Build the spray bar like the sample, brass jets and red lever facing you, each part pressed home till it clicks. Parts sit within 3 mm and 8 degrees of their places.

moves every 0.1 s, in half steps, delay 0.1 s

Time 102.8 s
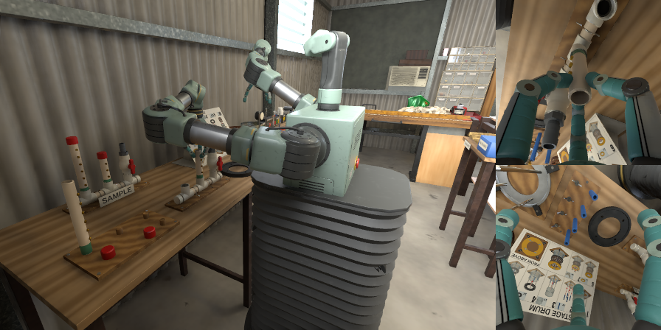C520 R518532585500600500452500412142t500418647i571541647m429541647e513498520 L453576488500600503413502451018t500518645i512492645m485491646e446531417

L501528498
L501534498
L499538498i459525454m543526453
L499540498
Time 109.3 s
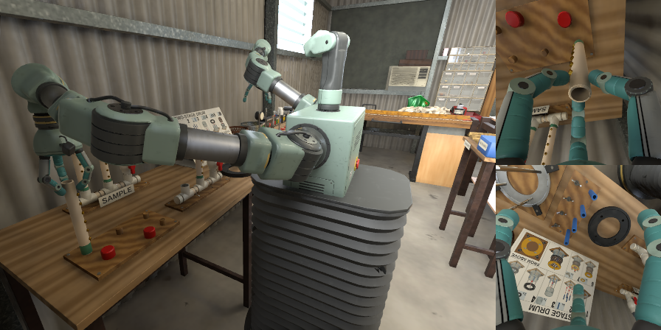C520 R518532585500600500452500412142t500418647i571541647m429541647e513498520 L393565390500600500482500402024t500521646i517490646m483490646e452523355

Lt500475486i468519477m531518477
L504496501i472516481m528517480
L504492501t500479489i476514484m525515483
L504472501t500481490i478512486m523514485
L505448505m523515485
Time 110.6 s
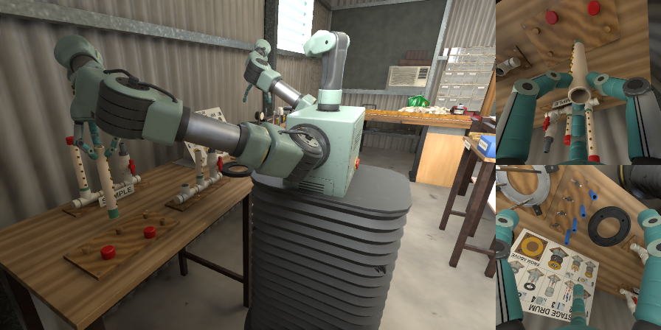C520 R518532585500600500452500412142t500418647i571541647m429541647e513498520 L408548414500600500457500410019t500519645i513492644m485491645e452511365

L584472627500546500500e486484578
L584474627500546500500
L584478627499546498500
L584480627502546499500
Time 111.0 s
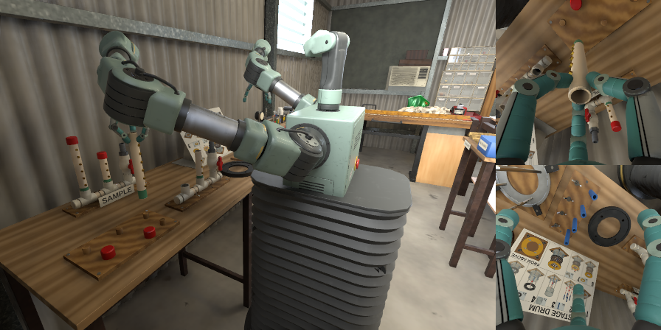C520 R518532585500600500452500412142t500418647i571541647m429541647e513498520 L420544433500600500437499422019t500519645i513492644m485491645e450508374

L584484627502544499500
L581490625502542499500
L574500613500534500500
L563512595500524500500
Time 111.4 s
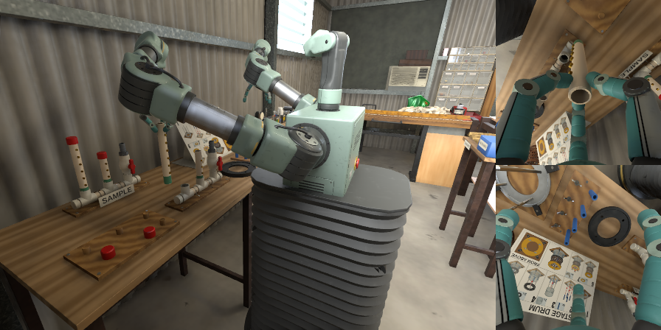C520 R518532585500600500452500412142t500418647i571541647m429541647e513498520 L435541458500600500417500444019t500519645i513492644m485491645e450505395

L544526563500514500500
L525532533
L509524510502502499500m532521474
hold
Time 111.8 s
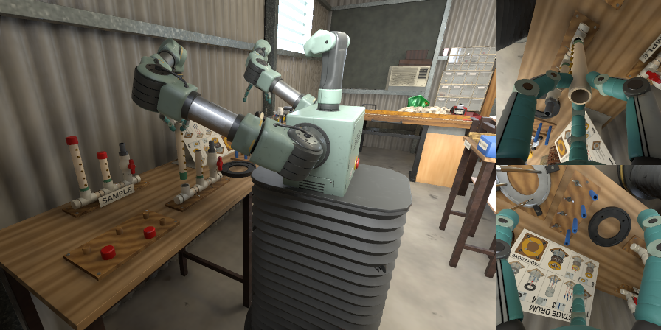C520 R518532585500600500452500412142t500418647i571541647m429541647e513498520 L442545469500600499413499451019t500519645i513492644m485491645e450507402

hold
L501498498
hold
hold
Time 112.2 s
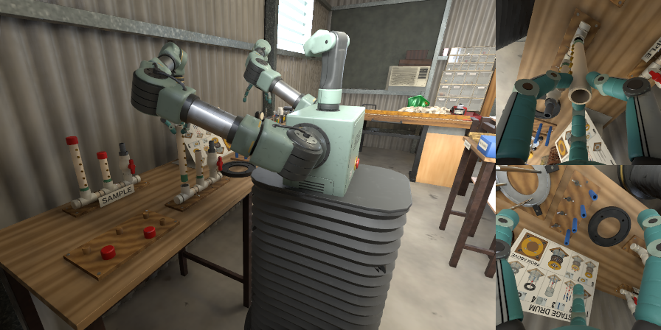C520 R518532585500600500452500412142t500418647i571541647m429541647e513498520 L442547469500600500413500451019t500519645i513492644m485492645e449508402

hold
L501498496
L500498494
hold
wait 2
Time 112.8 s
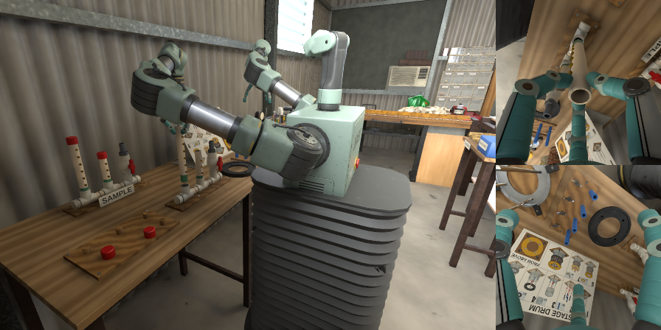C520 R518532585500600500452500412142t500418647i571541647m429541647e513498520 L442547468500600500413500451019t500519645i513492644m485492645e449509401

L504508499
L508518498501500502500
L508526498
L505526497t499473483i471518476m532522473
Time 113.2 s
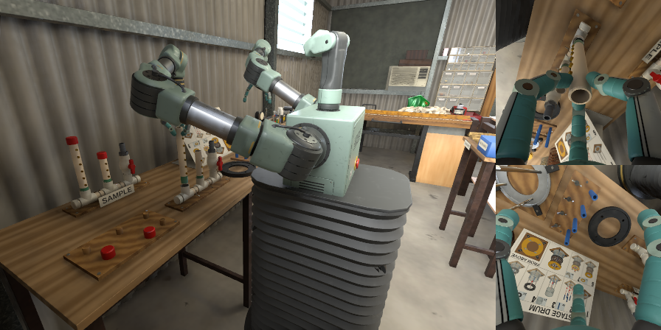C520 R518532585500600500452500412142t500418647i571541647m429541647e513498520 L442550468499600500413500451019t500519645i513492644m485492645e448511401

L501526498
L501528498
L502522499
hold
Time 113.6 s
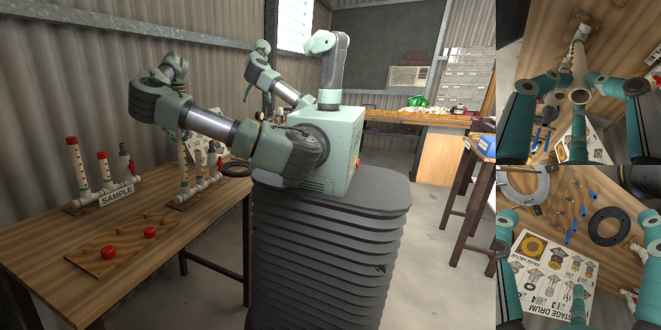C520 R518532585500600500452500412142t500418647i571541647m429541647e513498520 L442555468499600500413499451019t500519645i513492644m485492645e447514400

hold
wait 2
L501500498t499465475i463523464m539525460
L501506498t499463473i462523461m541526456
L501514498t499463472i462524460m541526455
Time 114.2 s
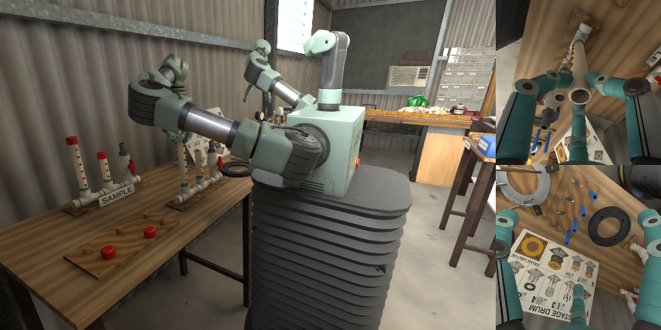C520 R518532585500600500452500412142t500418647i571541647m429541647e513498520 L443555468499600500413499451018t500519645i513492644m485492645e447515400

L504522499t499463472
L503528497
L501534498t499464473i462523461
L499538498i460523459m542524457
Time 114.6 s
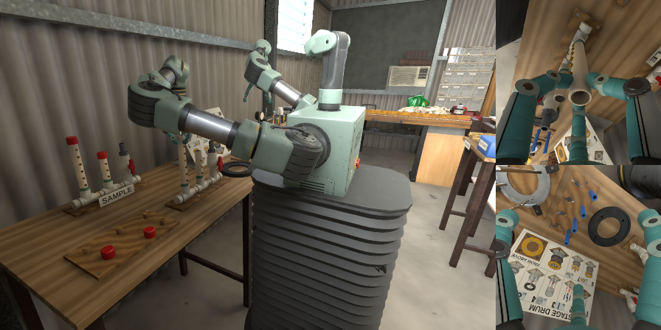C520 R518532585500600500452500412142t500418647i571541647m429541647e513498520 L443556468499600501413499451018t500518644i513492643m485492644e446516400

L499538498e491534505
L499538498
hold
hold
